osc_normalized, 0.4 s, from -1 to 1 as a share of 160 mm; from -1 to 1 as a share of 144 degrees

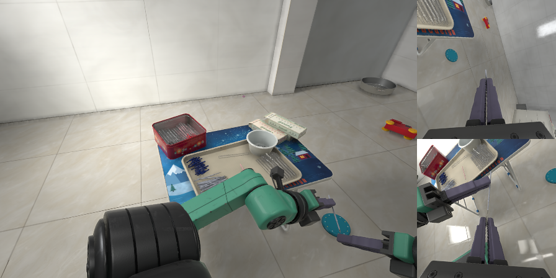R 460 168 587, -7 66 -75, 71 -50 -50, 4. L 503 253 586, 90 -2 -43, 41 -28 87, 2. Camera 89 80 1048, 33 72 -61, 91 -42 0

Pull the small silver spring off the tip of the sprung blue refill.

[-0.005, -0.017, 0.000, 0.000, 0.000, 0.000, 0.99, 0.005, 0.007, 0.000, 0.000, 0.000, 0.000, 0.99]
